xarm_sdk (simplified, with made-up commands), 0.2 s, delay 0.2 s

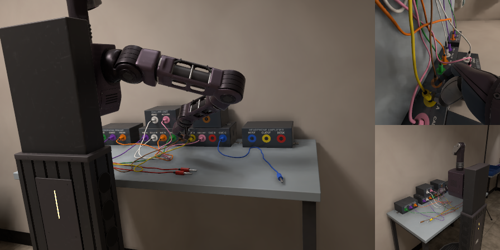R 433 -173 52, 74 -15 -66, 19 98 -1, 5, tips 11 29 102, 13 56 105, 6 37 62, -8 34 55, -18 33 50. Base. Camera -800 -664 363, 91 36 -19, 35 -93 -8
arm.set_servo_cartesian([432.6, -172.8, 52.1, -179.3, 49.0, 169.7])
arm.set_gripper_position(56)
arm.move_thumb(11.0, 28.6, 101.5)
arm.move_index(13.2, 56.0, 105.0)
arm.move_middle(5.7, 36.9, 62.2)
arm.move_ring(-8.4, 34.2, 55.3)
arm.move_little(-18.1, 32.6, 49.9)
base.move(0.0, 0.0, 0.0)

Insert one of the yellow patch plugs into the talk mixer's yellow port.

arm.set_servo_cartesian([414.0, -186.4, 45.5, -180.2, 50.8, 177.9])
arm.set_gripper_position(282)
arm.move_thumb(17.1, 13.8, 105.6)
arm.move_index(13.1, 56.2, 105.0)
arm.move_middle(5.6, 36.9, 62.2)
arm.move_ring(-8.4, 34.2, 55.4)
arm.move_little(-18.2, 32.7, 49.6)
base.move(0.0, -0.4, -0.1)
